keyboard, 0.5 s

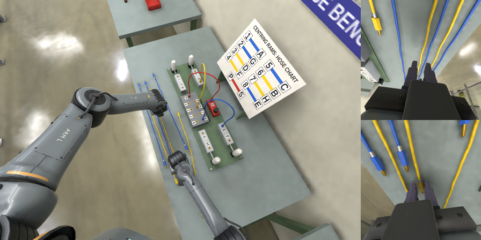R -2 945 59, 6 98 -16, 94 0 35, 20. L -135 892 415, -13 92 36, -94 0 -35, 20. Base. Camera 970, 0 93 36, 100 0 0

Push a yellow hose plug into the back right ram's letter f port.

R> f8 s1
